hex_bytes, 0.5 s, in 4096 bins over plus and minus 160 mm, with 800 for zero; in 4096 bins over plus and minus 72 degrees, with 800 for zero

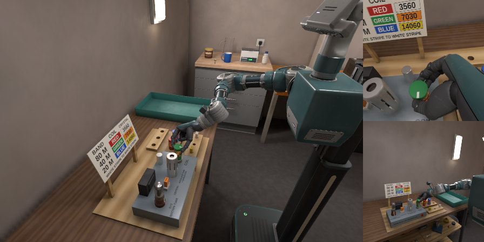R -11 536 630, -35 73 -58, -83 4 55, 27, tips 15 24 124, 24 65 125, 6 66 125, -10 42 56, -22 42 51. Base. Camera 668, 0 54 84, 100 0 0

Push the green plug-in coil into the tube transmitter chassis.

82B7FF7DD800800800AB37F973E82B80A86781B80586181E800800800800800800800800800
